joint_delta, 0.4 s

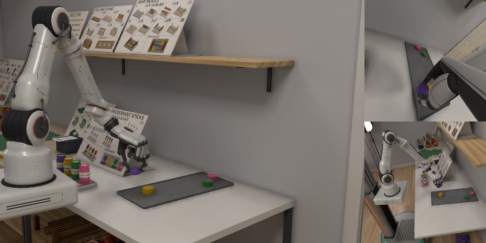R joints -31 17 131 -84 45 117, 528 136 94, 5 -3 -100, 81 -58 5, 22, tips 22 36 176, 21 95 177, 9 64 90, -14 59 80, -31 59 73. Torso joints 517. Base. Camera -337 -1416 626, 57 80 -19, 82 -58 1

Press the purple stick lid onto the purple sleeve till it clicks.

R361494468603594457485t502518495i503481495m500500499r500502499l501499500 B500500500
